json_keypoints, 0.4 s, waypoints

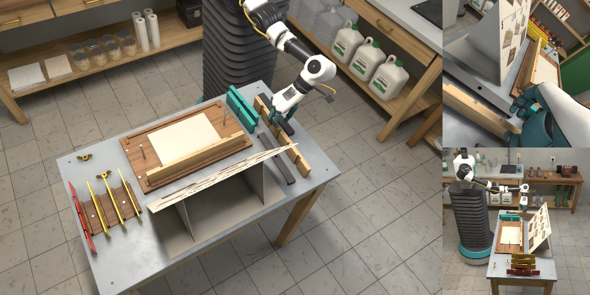R 608 -233 91, 0 0 -100, -5 -100 0, 29, tips 15 25 124, 24 69 125, 6 68 125, -10 40 66, -21 39 60. Base. Camera 1112 -791 970, -47 30 -83, 48 87 4
{"arm": {"points": [608.4, -232.6, 210.7, 609.5, -208.5, 90.6, 607.0, -257.1, 90.7], "thumb": [15.2, 24.9, 124.3], "index": [23.9, 68.7, 125.4], "middle": [6.0, 68.5, 125.0], "ring": [-10.0, 40.1, 65.7], "little": [-20.9, 38.9, 59.6]}, "base": [0.0, 0.0, 0.000]}

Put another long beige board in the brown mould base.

{"arm": {"points": [608.9, -232.5, 163.1, 609.9, -208.2, 43.1, 607.1, -256.7, 43.1], "thumb": [15.4, 24.5, 124.2], "index": [23.9, 69.1, 125.3], "middle": [6.0, 68.8, 125.2], "ring": [-10.0, 40.0, 65.1], "little": [-20.6, 38.9, 59.7]}, "base": [0.0, 0.1, 0.000]}
